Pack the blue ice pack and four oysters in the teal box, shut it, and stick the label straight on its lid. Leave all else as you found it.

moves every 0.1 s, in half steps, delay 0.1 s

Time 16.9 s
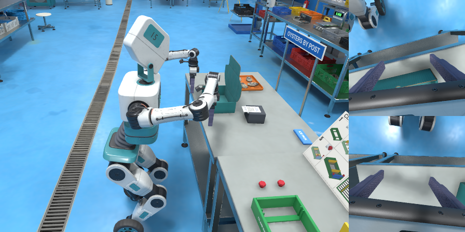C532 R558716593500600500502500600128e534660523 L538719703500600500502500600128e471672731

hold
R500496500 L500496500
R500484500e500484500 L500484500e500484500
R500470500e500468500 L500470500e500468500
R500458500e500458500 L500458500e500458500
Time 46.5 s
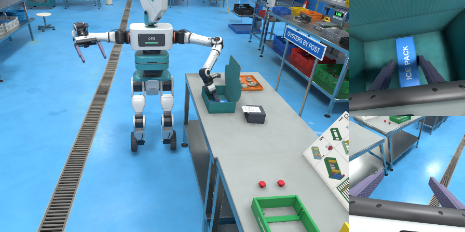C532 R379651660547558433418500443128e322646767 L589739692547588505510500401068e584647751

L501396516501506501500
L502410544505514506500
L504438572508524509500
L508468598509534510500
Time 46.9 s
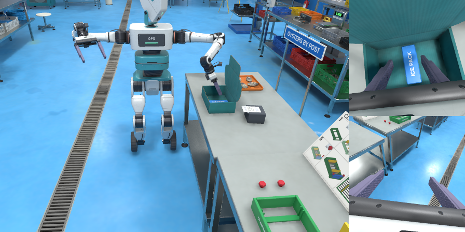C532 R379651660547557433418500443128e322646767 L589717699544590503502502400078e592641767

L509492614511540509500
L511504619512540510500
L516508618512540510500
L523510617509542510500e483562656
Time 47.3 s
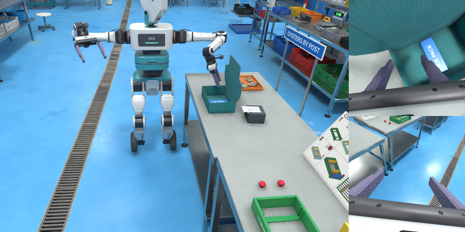C532 R379651660547557433418500443128e322646767 L591715723537593497472508404078e596649798

L530508616509542510500e463568658
L542506611509542510500e445562648
L556504603507540507500e433548629
L574506587504538507500e436534599
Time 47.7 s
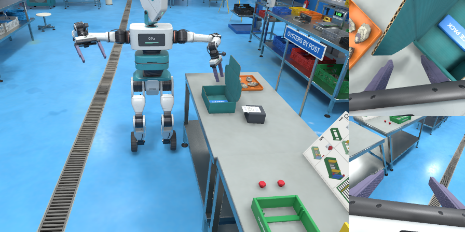C532 R379651660547558433418500443128e322646767 L599716748528595492443510419078e585663831

L592508571501536507500e449520568
L605508553497532506500e467512538
L611506539494530503500e485506516
L615504528493528501500e503504494
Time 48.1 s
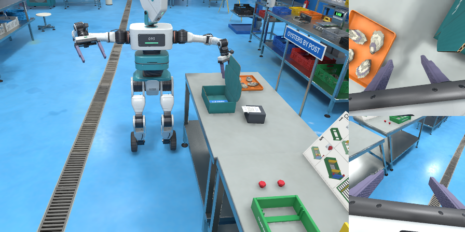C532 R379651660547557433418500443128e322646767 L616717761521597485425506434078e577666841

L617504521490528501500e514502482
L617510513487526498500e521500473
L609522509487524495500e526500466
L575534502493516495500e520504468
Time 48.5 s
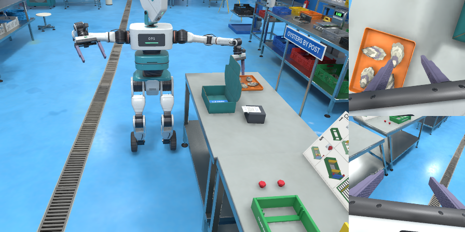C532 R379651660547558433418500443128e322646767 L644720767515595472412500452078e581667835

L541540495497508497500
L517528492
L506510497500500497500
hold
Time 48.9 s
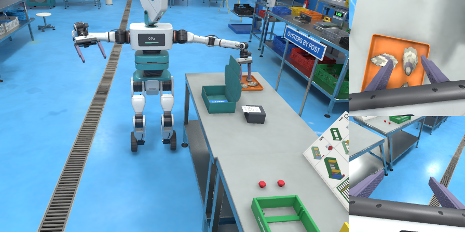C532 R379651660547558433418500443128e322645767 L652726767514594469410499457078e583667832

hold
hold
hold
L499500499
hold
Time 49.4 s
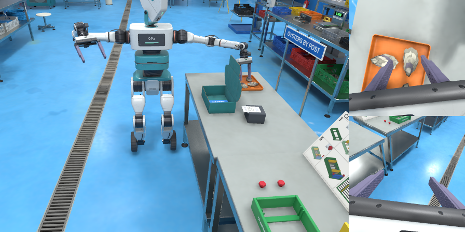C532 R379651660547558433418500443128e322645767 L652726767515594469410500457078e583667832

L500500497
hold
hold
hold
L496524498500502500493
